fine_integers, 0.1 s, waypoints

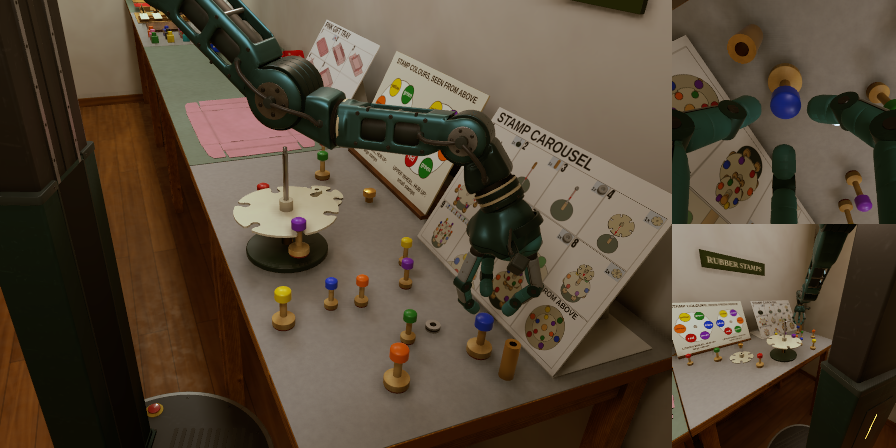R 612 -245 961, -1 0 -100, -81 58 1, 38, tips 0 -27 153, 24 14 153, -24 14 153. Base. Camera 365 -895 1451, 3 87 -49, 100 -2 2
61160,-24514,96148,14355,-27903,-79,3815,0,-2725,15251,2398,1385,15258,-2354,1359,15268,0,0,0

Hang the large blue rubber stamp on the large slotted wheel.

61090,-24469,94085,14164,-28016,-75,3808,0,-2654,15184,2414,1378,15253,-2346,1397,15263,76,0,-2
